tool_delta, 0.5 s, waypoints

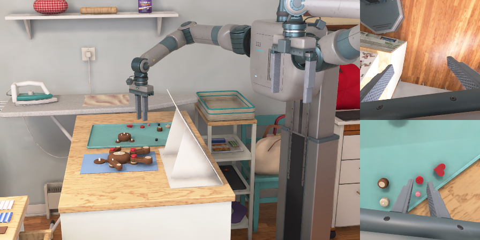R -190 680 2318, 0 100 0, -72 0 69, 33. L 319 338 1391, 0 100 0, 48 0 -87, 128. Base. Camera 736, 0 29 96, 100 1 0

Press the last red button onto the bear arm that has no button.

R501498512500500500500 L500500500 B500500500
